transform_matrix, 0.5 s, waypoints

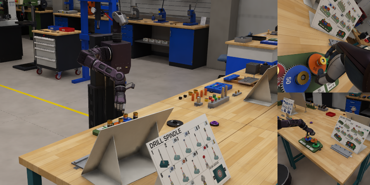R 612 -314 971, 0 0 -100, 86 -50 0, 23, tips 13 15 90, 14 64 91, 5 37 62, -8 33 55, -18 33 50. Base. Camera 2224 -1353 1671, -78 56 -29, 58 82 2
matrix: 0.503 0.864 0.000 0.612 0.864 -0.503 -0.002 -0.314 -0.002 0.001 -1.000 0.971; gripper: 0.023; thumb: 0.013 0.015 0.090; index: 0.014 0.064 0.091; middle: 0.005 0.037 0.062; ring: -0.008 0.033 0.055; little: -0.018 0.033 0.050
base: 0.000 0.000 0.000

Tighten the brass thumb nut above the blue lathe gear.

matrix: -0.074 0.997 -0.001 0.587 0.997 0.074 -0.004 -0.280 -0.004 -0.002 -1.000 0.962; ring: -0.008 0.034 0.055; little: -0.018 0.033 0.051
